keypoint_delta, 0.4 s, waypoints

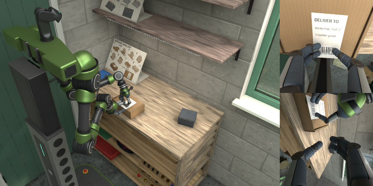R -113 1241 1387, 64 48 59, 35 -88 33, 18, tips 0 -18 145, 12 17 147, -12 16 147. L -112 1324 1525, 0 100 0, 67 0 -74, 30, tips 0 24 146, 12 -23 147, -12 -23 147. Camera 2274, 0 62 78, 100 0 0

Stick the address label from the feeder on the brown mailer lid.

R549516537476514507482526503t500500500i500500500m500500500 L498506501507500495500502501t500500500i500500500m500500501
